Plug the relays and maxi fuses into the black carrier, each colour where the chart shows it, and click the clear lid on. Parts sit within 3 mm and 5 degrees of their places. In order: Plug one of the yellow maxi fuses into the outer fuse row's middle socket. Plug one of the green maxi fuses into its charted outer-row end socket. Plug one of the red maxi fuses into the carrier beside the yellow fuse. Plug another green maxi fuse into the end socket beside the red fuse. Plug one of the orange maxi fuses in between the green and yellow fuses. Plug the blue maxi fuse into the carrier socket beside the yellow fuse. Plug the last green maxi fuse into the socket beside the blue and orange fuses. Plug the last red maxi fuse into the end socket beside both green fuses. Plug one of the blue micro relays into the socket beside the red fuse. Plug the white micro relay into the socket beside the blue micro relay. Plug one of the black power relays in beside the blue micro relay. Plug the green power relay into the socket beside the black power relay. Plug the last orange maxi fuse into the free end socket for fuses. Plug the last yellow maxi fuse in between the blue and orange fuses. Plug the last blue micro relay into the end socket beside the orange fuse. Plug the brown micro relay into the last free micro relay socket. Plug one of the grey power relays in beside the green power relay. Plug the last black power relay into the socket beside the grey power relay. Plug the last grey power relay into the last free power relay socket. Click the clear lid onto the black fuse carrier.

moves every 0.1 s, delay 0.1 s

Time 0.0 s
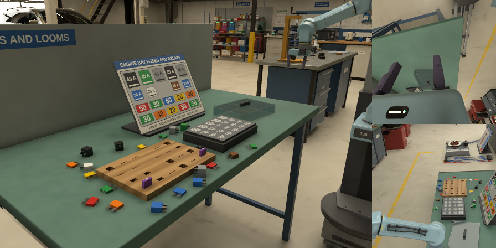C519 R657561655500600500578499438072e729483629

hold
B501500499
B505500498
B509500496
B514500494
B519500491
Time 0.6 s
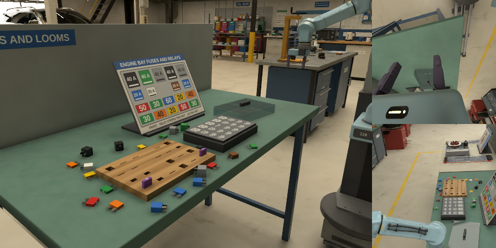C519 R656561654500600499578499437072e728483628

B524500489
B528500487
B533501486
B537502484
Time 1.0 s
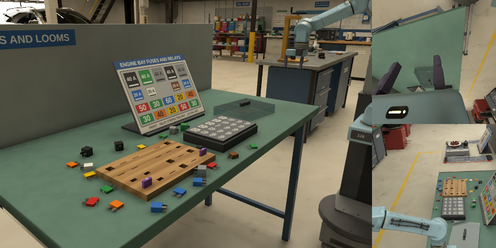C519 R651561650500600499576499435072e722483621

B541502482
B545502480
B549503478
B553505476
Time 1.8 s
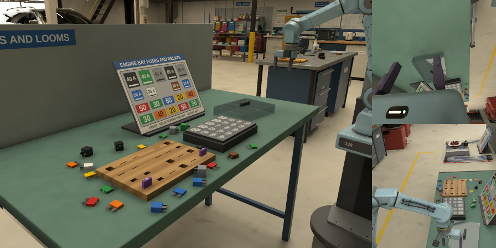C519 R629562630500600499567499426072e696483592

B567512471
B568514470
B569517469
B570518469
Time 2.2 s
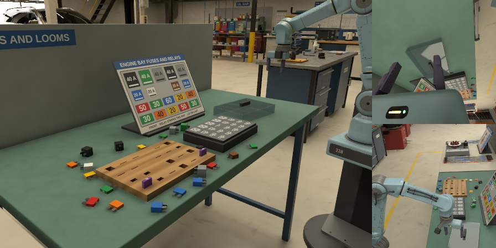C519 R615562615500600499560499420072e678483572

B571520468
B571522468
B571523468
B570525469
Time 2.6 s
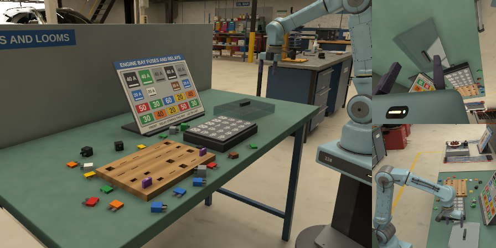C519 R601561599500600499552499414072e659483550

B568527468
B567529468
B566530469
B564530470
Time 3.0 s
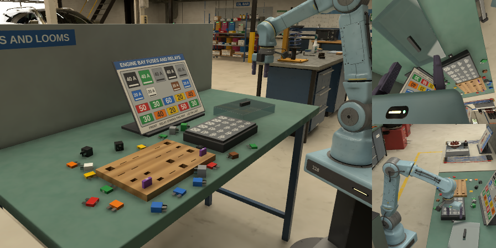C519 R587561582500600499543499410072e641483527

B561530471
B558531472
B555532472
B552531473
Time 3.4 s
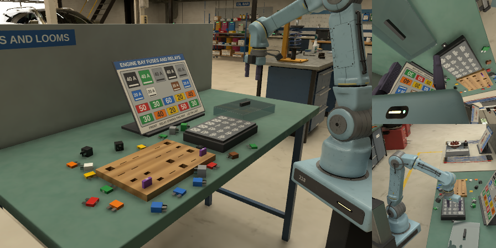C519 R575562565500600499535499406072e623483506

B548530475
B545529476
B542528477
B538527479
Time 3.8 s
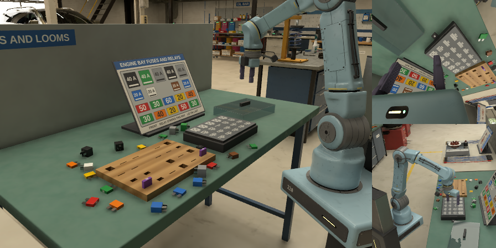C519 R565561551500600499528499404072e609483488

B534525481
B530523483
B527521485
B524518487
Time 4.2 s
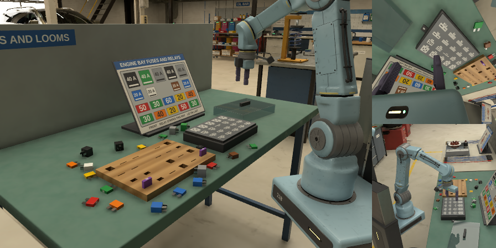C519 R558561540500600499522499402072e599483475

B520516489
B515513490
B512510492
B509507495
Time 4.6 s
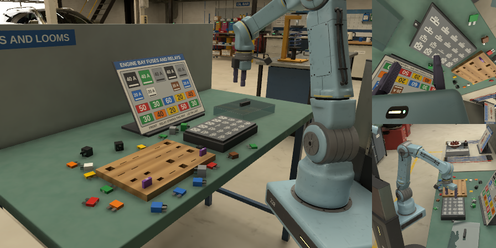C519 R554561533500600499518499402072e592483467

B505505497
hold
hold
hold
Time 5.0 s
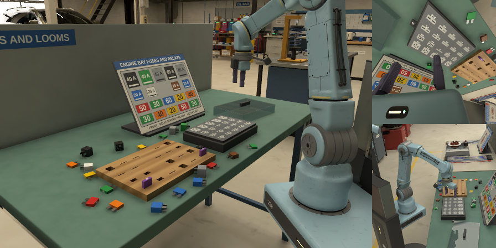C519 R553561531500600499517499402072e590483464

hold
R493502497500505500464
R483506493500511500500
R471510488500520500500
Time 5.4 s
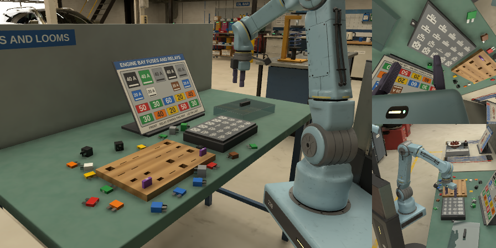C519 R552562531500600499514499401071e590483465

R462513485500527500500
R456515483500531500500
R454516483500532501500
R453516483500532501500
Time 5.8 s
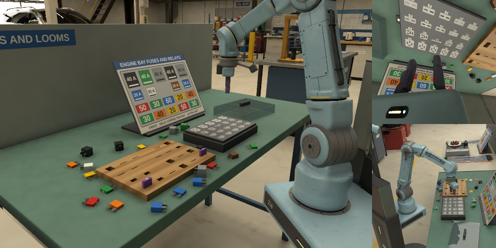C519 R537567525500600499477499403036e584484467

R453516483500533500500
R452516482500534500500
R452517483500535501500
R452517483501535501500
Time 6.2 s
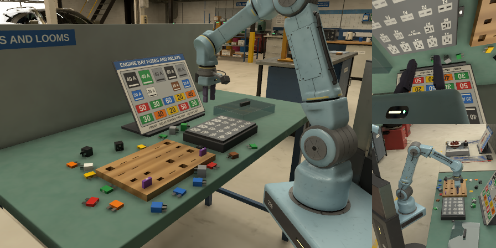C519 R517574517500600500434500425036e573487471

R454516484503534501500
R456515485506533503500e471510497
R459515486509531504500
R461514487511530503500
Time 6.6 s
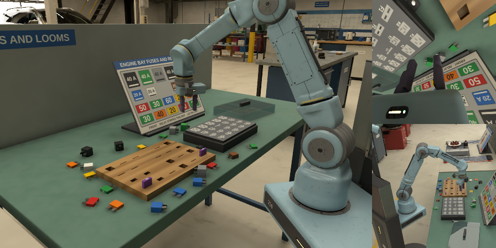C519 R497581510499600505406501467036e560492471

R461514487512530501500
R461515487514531500500
R459516486515533498500
R457516484515534496500
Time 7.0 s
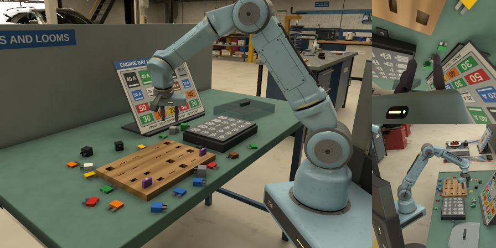C519 R480588504503597523401501512036e543499463

R459516485514533494500
R464515486512530494500
R468514488510527493500
R478513492507520495500
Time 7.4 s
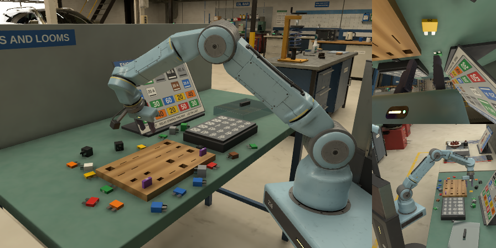C519 R462594497526590536418501558036e520518452

R488514495504512497500
R497509499502505498500
hold
hold
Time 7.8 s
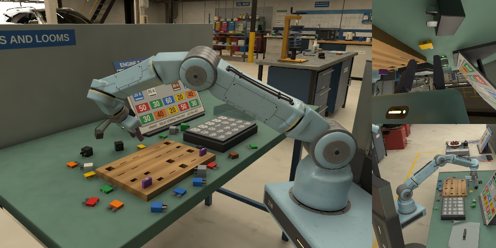C519 R456599495539585536432500573036e510532450

hold
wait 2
R500500501
hold
R500500501
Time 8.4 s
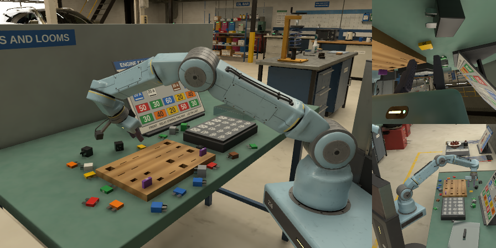C519 R456600495539585536432500573036e509532450

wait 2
R502507502500501500500
R504515504500502500500
R506519505500502500500
R506519505
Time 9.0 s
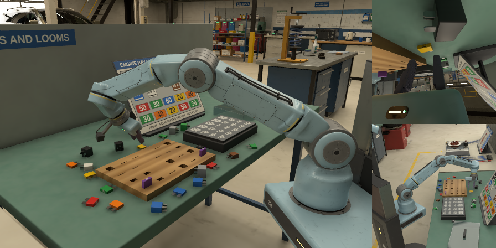C519 R457603496539585536433500574036e509533451

R504513503
R502507502
hold
R500501500
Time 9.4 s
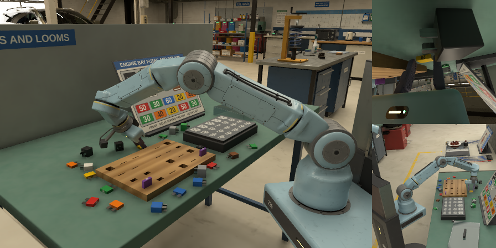C519 R458609497540585535434500575036e509534451

hold
hold
R500500500500500500483
hold
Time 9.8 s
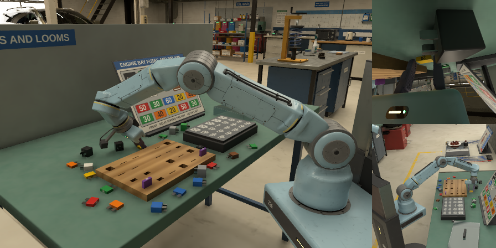C519 R458609497540585535434500575036e508535451

hold
hold
hold
hold
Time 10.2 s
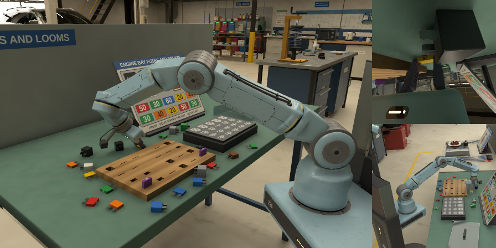C519 R458609497540585535434500575028e508535451

R501497500
R503486501499498502500e508486504
R507475502497496503500
R517474504493490506500
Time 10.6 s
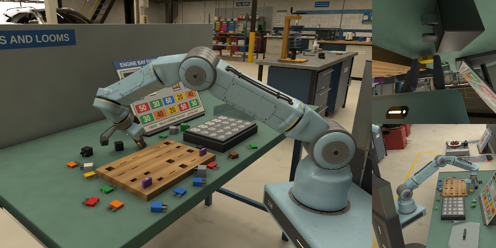C519 R459605498537586535432500573028e510532452

R527481504488483510500
R537486507484478513500
R541490507481475513500
R541492506480475511500
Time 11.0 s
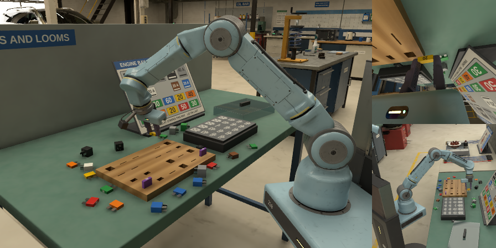C519 R472597500515596524415500552028e526511457

R540492505480476508500
R540493506479476506500
R539493506479477504500
R540493506478476502500
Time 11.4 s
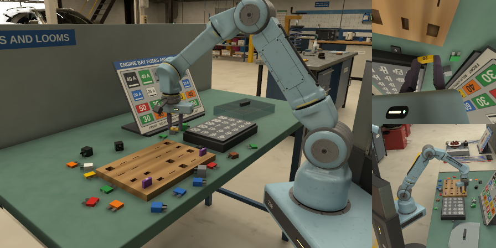C519 R490594503499600497402500518028e548498471

R542493506478476501500e529500534
R544493507477475498500e524505534
R547492507476474496500
R547493507475473493500
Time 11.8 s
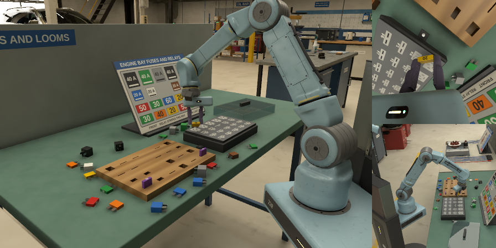C519 R508591506507594465402500481028e561497484

R550492508475472490500
R550492509477472487500
R550492508479473485500
R545496508481475485500
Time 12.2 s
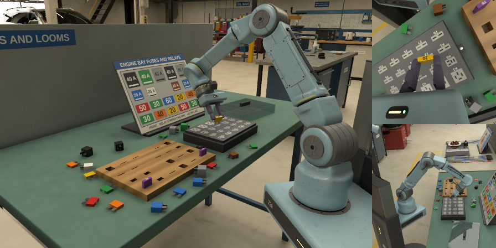C519 R530587509538574445418500443028e565503496

R539501507485479486500e496515516
R526510505491486489500e495514514
R514517503495492493500
R504515502
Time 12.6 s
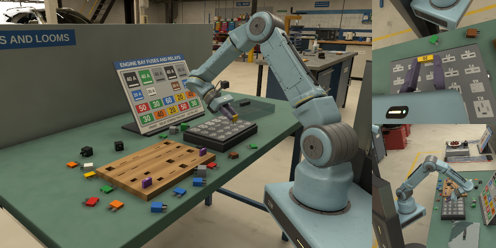C519 R544589511564555446436499423028e564508502

R501506501500499499500
hold
hold
hold
R499501500
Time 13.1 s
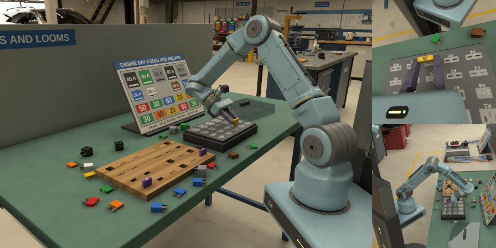C519 R545591512566553447437500422028e562510504

R499502500500500499500
R499504500
R500505501
R500506501
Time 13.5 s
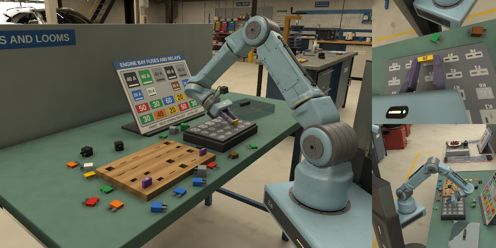C519 R545592512566553447437500422028e562511504

R500506500
R500506499
R500507500
R500507500
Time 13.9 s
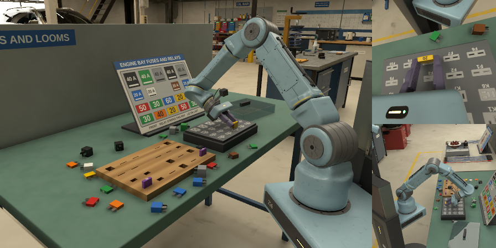C519 R545595512566553447437501422028e561512505

R500507500
R500509500
R500509500
R500504500
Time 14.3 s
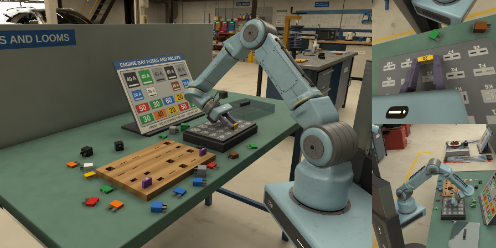C519 R544596512567552447437501422028e560514506

R500502500
R500500500
R500499500
hold
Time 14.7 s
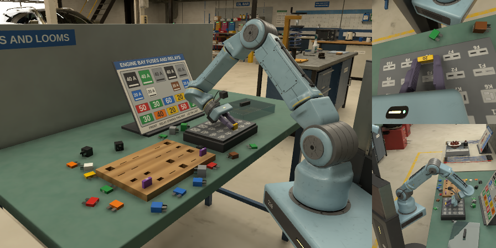C519 R545596512566553447437500422028e560514506

hold
R500499500500500500510
R500499500500500500508
hold
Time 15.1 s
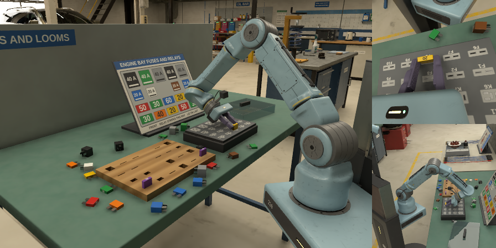C519 R545596512566553447437500422034e561513506

hold
R499500500
hold
R497496500
R494487503
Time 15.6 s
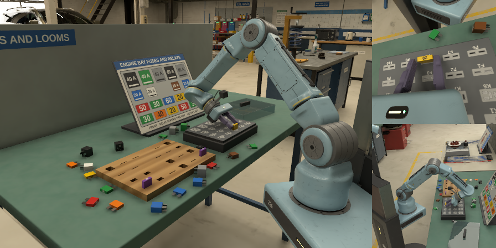C519 R544596512566553447437500422036e560513506

R489482502501501501500
R484485496503504503500
R475491485506509507500
R465498472510514510500e504485485
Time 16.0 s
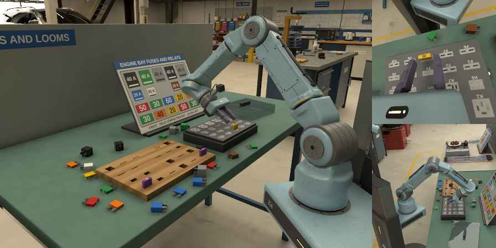C519 R540590512564555446435501424036e560511503

R458503463513518512500
R454504460515520513500
R452504459517521512500
R452504458519521511500
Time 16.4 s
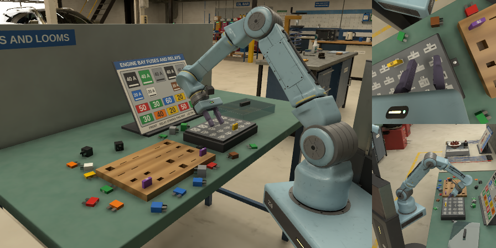C519 R523590497539574446419501442036e560503494

R454504459519521509500
R454504459519521508500
R454504460519520507500
R456504462519520505500
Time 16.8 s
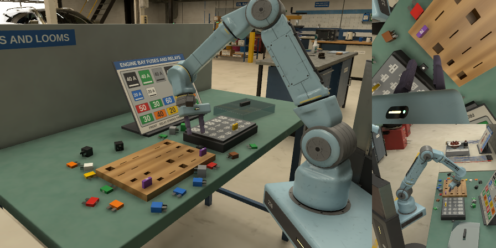C519 R503592479514591461405501470036e557496477

R458503463519519503500e482497463
R459503464519518502500
R461504465518517501500
R463504466517517500500
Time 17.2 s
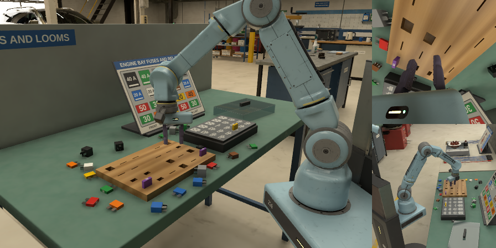C519 R485594463501599486400501498036e549494461

R463503466517517499500
R462503465517518497500
R460504463518518495500
R461504464518518494500
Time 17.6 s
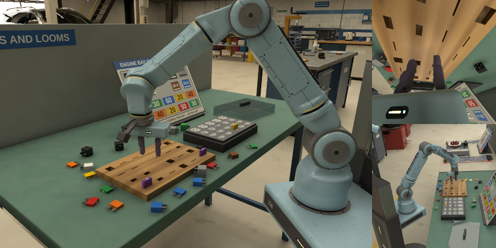C519 R469595448504599512403501524036e536501442

R464503467516517494500
R469503471514515494500
R472504474512513494500
R477503478510511494500
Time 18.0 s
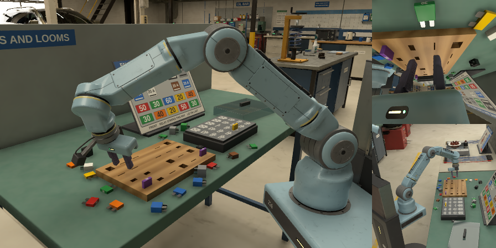C519 R453596433518593533412501548036e519519424

R481503483508509495500
R485504486506507496500
R491508491504505497500
R496509497502503498500
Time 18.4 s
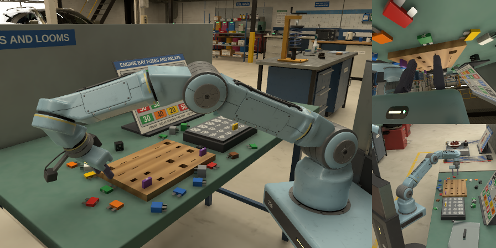C519 R444597424530586541420499560036e509540415

hold
hold
hold
hold
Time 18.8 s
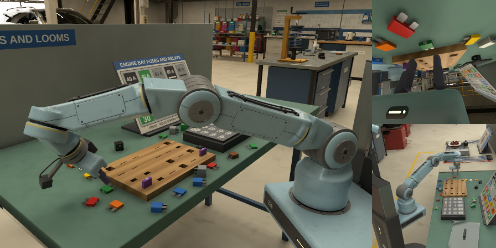C519 R443599423533585542422500562036e507545414

R500508503500499499500
R501515506499498499500
R502520506
R504519505
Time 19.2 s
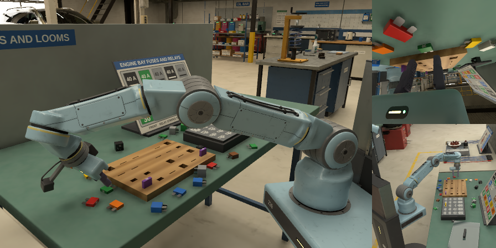C519 R443603425533585542421501561036e506545415

R503514503
R501507502
hold
hold
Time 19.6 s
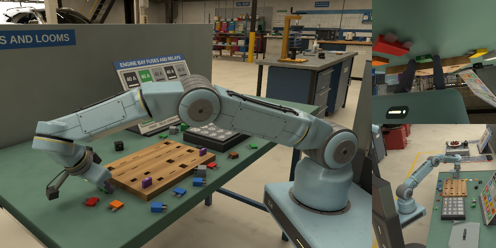C519 R445609426533585542420501561036e506545415

hold
R500500500500500500483
hold
hold
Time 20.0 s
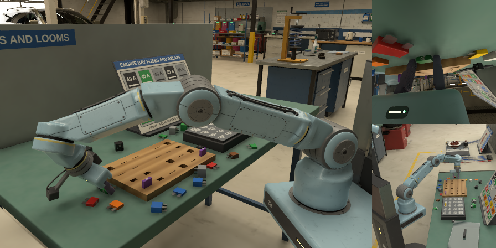C519 R445609426533585542420501561034e506545415

hold
hold
hold
R500497500
R500482501e503492504
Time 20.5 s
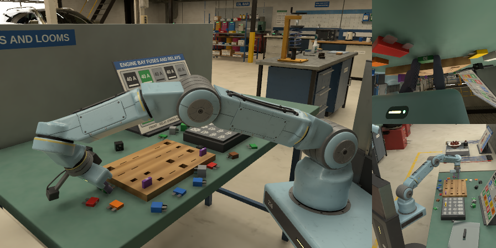C519 R445609426533585542420501561029e506545415

R501466501e505486504
R503461503499499501500e510478504
R506465504498497502500
R512475510495493504500
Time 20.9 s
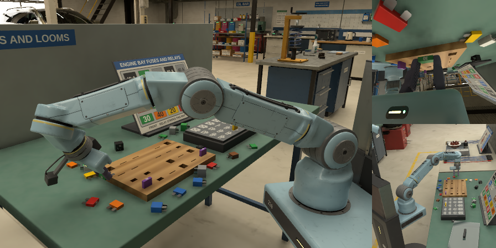C519 R445597427532585541420501560029e508539417

R517485515492490505500
R522491519489488506500
R525494521487486507500
R530494524485484507500
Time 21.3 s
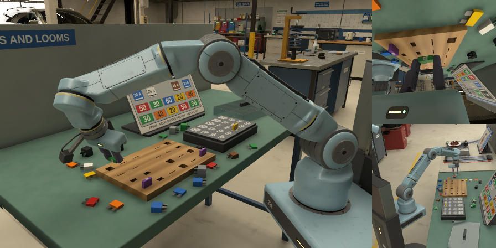C519 R452590433520591535412501548028e519519423

R535494527482482507500
R538493530480480506500
R539492530479479505500
R537494528480480503500
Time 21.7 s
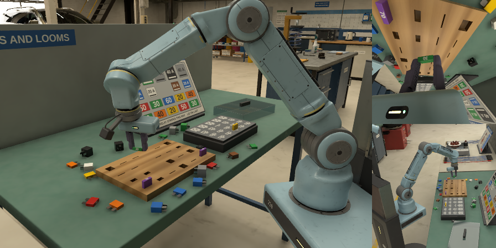C519 R467587445503599513403500523028e538499440

R537494529480481501500
R538493530480480499500
R538493530480480498500e521497537
R539494530479479496500e517501537
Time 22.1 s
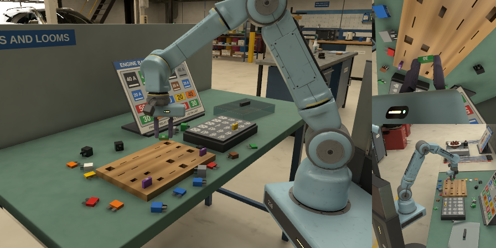C519 R483584457501599483400500493028e552492456

R542493532478478494500e511505537
R545493534477477491500
R548493536477476489500
R548493537478476487500
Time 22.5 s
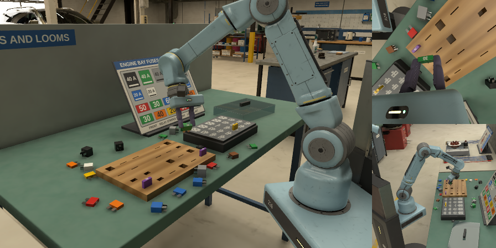C519 R501581471519588456408500461028e558493472

R549493537479476485500
R547497537481477484500
R539510531485481485500
R527525522490485488500e490525530
